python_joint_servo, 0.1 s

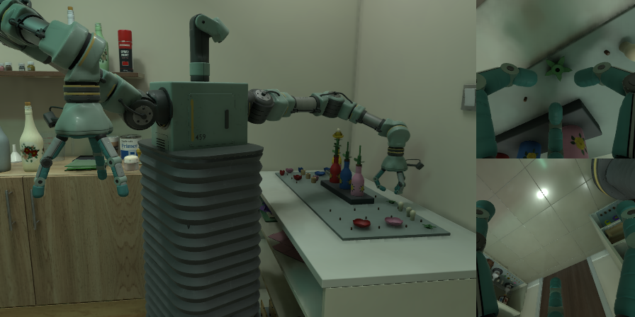R joints -17 125 11 110 -85 85 90, 388 -426 280, 0 0 -100, 0 100 0, 142, tips 0 -82 147, 71 41 147, -71 41 147. L joints 51 94 -77 68 -100 79 -78, 265 731 56, 0 0 -100, 89 -46 0, 47, tips 0 32 132, 27 -15 133, -27 -16 133. Torso joints 332. Base. Camera 1077 -559 451, -81 55 -19, 56 83 1
right.servo_j([-0.294, 2.178, 0.191, 1.927, -1.485, 1.478, 1.564])
right.gripper.move(0.142)
right.move_thumb(0.000, -0.082, 0.147)
right.move_index(0.071, 0.041, 0.147)
right.move_middle(-0.071, 0.041, 0.147)
left.servo_j([0.892, 1.635, -1.352, 1.187, -1.737, 1.372, -1.361])
left.gripper.move(0.047)
left.move_thumb(0.000, 0.032, 0.132)
left.move_index(0.027, -0.015, 0.133)
left.move_middle(-0.027, -0.016, 0.133)
torso.move(0.332)
base.move(0.000, 0.000, 0.000)

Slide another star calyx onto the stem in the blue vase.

left.servo_j([0.882, 1.625, -1.367, 1.177, -1.717, 1.345, -1.357])
left.move_index(0.027, -0.015, 0.132)
left.move_middle(-0.027, -0.015, 0.133)
